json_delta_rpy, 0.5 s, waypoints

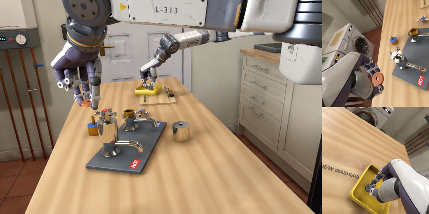R 670 -222 44, 0 0 -100, 100 -2 0, 1, tips 15 35 124, 17 56 126, 7 45 63, -10 43 56, -22 42 51. L 649 446 203, 0 0 -100, -77 64 0, 27, tips 15 -24 124, 24 -66 125, 6 -66 126, -10 -43 56, -22 -42 51. Base. Camera 412 912 368, 17 -92 -35, -99 -16 -4

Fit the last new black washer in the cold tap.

{"right": {"position": {"x": -55.1, "y": 21.7, "z": 31.1}, "rotation": {"roll": -0.4, "pitch": 0.2, "yaw": 2.9}, "grip": 0.16, "thumb": {"thumb_x": 0.1, "thumb_y": -9.1, "thumb_z": -0.1}, "index": {"index_x": -1.2, "index_y": 11.5, "index_z": 0.0}, "middle": {"middle_x": -1.0, "middle_y": -2.0, "middle_z": 10.1}, "ring": {"ring_x": 0.1, "ring_y": -2.7, "ring_z": 7.9}, "little": {"little_x": 0.3, "little_y": -1.4, "little_z": 5.9}}, "left": {"grip": 0.13, "thumb": {"thumb_x": 0.8, "thumb_y": -10.1, "thumb_z": -2.1}, "index": {"index_x": -0.8, "index_y": 4.9, "index_z": -1.1}, "middle": {"middle_x": 0.0, "middle_y": 4.3, "middle_z": -1.0}, "ring": {"ring_x": 0.3, "ring_y": 0.3, "ring_z": -0.4}, "little": {"little_x": 0.3, "little_y": 0.0, "little_z": 0.0}}}
